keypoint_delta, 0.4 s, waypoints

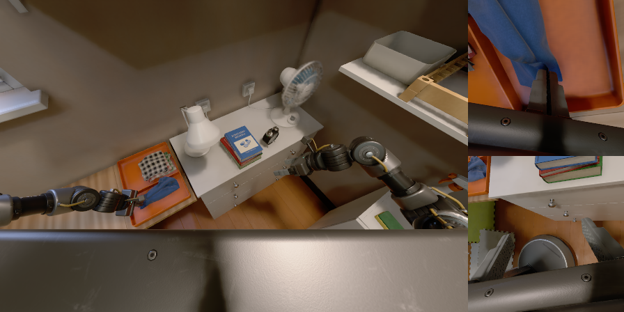R 209 596 314, -60 76 23, 65 30 69, 90. L -472 792 212, 2 97 22, -4 22 -97, 2. Base. Head 0 58. Camera 845, 0 85 53, 100 0 0

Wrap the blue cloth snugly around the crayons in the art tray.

R500500500 L500509492501501504504497512 B500500500
